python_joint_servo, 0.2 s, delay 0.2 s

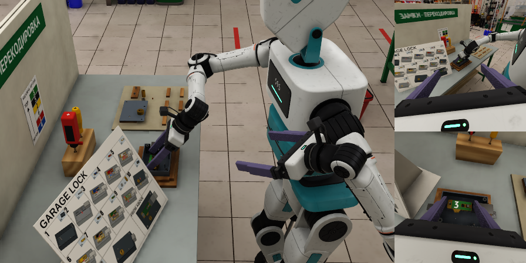R joints 69 27 -84 109 -146 94 90, 535 -98 45, 59 -11 -80, -19 -98 0, 84. L joints -28 51 80 143 -49 81 -10, 274 247 319, 53 -75 -41, -78 -62 13, 128. Torso joints 388. Base. Camera 573 1113 1043, -13 -80 -59, -99 16 0
right.servo_j([1.200, 0.463, -1.461, 1.907, -2.552, 1.633, 1.574])
right.gripper.move(0.084)
left.servo_j([-0.496, 0.887, 1.389, 2.497, -0.857, 1.420, -0.181])
left.gripper.move(0.128)
torso.move(0.388)
base.move(0.000, 0.000, 0.000)

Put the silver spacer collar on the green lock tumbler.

right.servo_j([1.211, 0.464, -1.449, 1.916, -2.537, 1.647, 1.568])
right.gripper.move(0.083)
